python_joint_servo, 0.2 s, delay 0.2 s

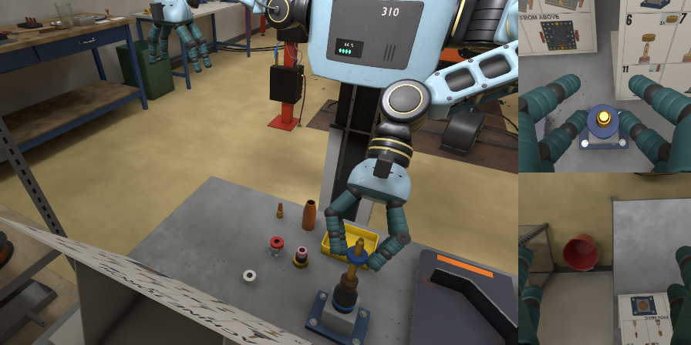R joints 6 108 12 117 -66 98 120, 365 -372 347, 0 0 -100, 0 100 0, 112, tips 19 -66 131, 19 66 131, -19 66 131, -19 -66 131. L joints 110 33 -124 106 -131 55 3, 601 123 207, 71 -1 -71, -1 -100 0, 38, tips 18 27 131, 19 -27 131, -19 -22 133, -19 20 132. Torso joints 787. Base. Camera 914 136 554, -71 -39 -59, -48 88 0
right.servo_j([0.106, 1.880, 0.211, 2.039, -1.148, 1.702, 2.086])
right.gripper.move(0.112)
right.move_thumb(0.019, -0.066, 0.131)
right.move_index(0.019, 0.066, 0.131)
right.move_middle(-0.019, 0.066, 0.131)
right.move_ring(-0.019, -0.066, 0.131)
left.servo_j([1.920, 0.574, -2.169, 1.852, -2.285, 0.953, 0.060])
left.gripper.move(0.038)
left.move_thumb(0.018, 0.027, 0.131)
left.move_index(0.019, -0.027, 0.131)
left.move_middle(-0.019, -0.022, 0.133)
left.move_ring(-0.019, 0.020, 0.132)
torso.move(0.787)
base.move(0.000, 0.000, 0.000)

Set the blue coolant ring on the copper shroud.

right.servo_j([0.106, 1.880, 0.210, 2.040, -1.149, 1.701, 2.087])
left.servo_j([2.026, 0.594, -2.140, 1.875, -2.148, 0.981, -0.032])
left.move_middle(-0.019, -0.016, 0.132)
left.move_ring(-0.019, 0.011, 0.129)
